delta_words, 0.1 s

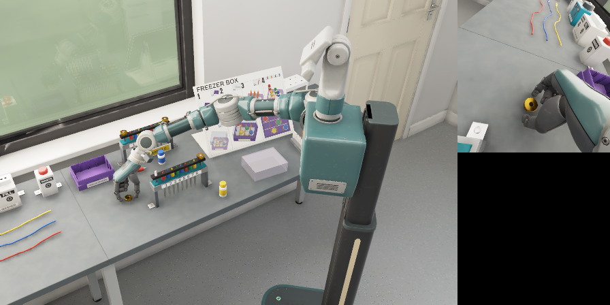R -363 1147 1236, 9 97 -24, -93 0 -37, 25, tips 15 19 124, 15 74 125, 6 44 75, -10 40 66, -21 39 60. Base. Camera 1163, 0 61 80, 100 -1 0

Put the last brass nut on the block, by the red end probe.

R right 0 close 4t500505500i500495500m500500500r500500500l501500500 B500500500
